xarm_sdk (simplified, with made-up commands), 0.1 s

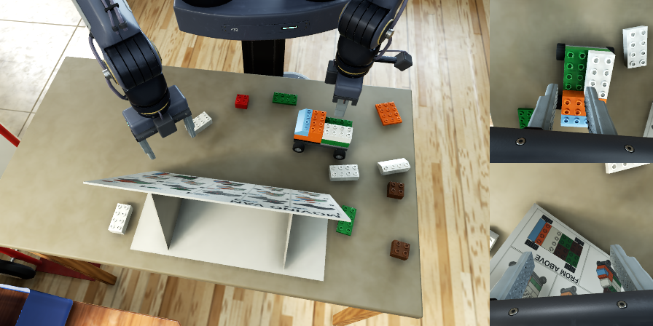R 507 -207 140, 5 3 -100, -53 85 0, 84. L 415 158 125, 0 0 -100, 97 -25 0, 30. Base. Camera 895 -20 773, -47 -5 -88, 0 100 -5
right.set_servo_cartesian([506.6, -206.9, 140.0, -180.0, 3.4, -147.9])
right.set_gripper_position(653)
left.set_servo_cartesian([415.2, 158.4, 125.3, 179.9, -0.1, 75.6])
left.set_gripper_position(228)
base.move(0.0, 0.0, 0.0)

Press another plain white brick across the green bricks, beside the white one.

right.set_servo_cartesian([505.3, -269.0, 146.2, -179.9, 8.5, -136.4])
left.set_servo_cartesian([393.8, 159.2, 118.9, 180.1, 0.0, 75.6])
base.move(0.1, 0.1, 0.0)
